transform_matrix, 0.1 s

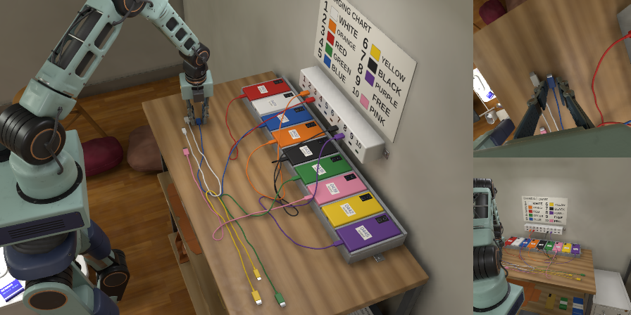R 453 347 23, 1 14 -99, 100 -9 0, 24. Base. Camera 240 -873 1087, 19 68 -71, 96 -28 -1
matrix: 0.092 0.996 0.013 0.453 0.986 -0.093 0.137 0.347 0.138 0.000 -0.990 0.023; gripper: 0.024
base: 0.000 0.000 0.000

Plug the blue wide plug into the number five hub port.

matrix: 0.092 0.996 0.013 0.453 0.986 -0.093 0.137 0.348 0.137 0.000 -0.991 0.023; gripper: 0.000
